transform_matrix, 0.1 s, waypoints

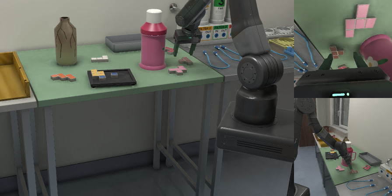R 432 -365 61, 25 -32 -91, 80 60 0, 66. Base. Camera -55 1511 680, 30 -87 -40, -94 -34 2
matrix: -0.551 0.797 0.247 0.432 0.729 0.604 -0.322 -0.365 -0.406 0.003 -0.914 0.061; gripper: 0.066
base: 0.000 0.000 0.000

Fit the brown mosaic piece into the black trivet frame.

matrix: -0.551 0.798 0.244 0.429 0.728 0.602 -0.327 -0.384 -0.408 -0.002 -0.913 0.054
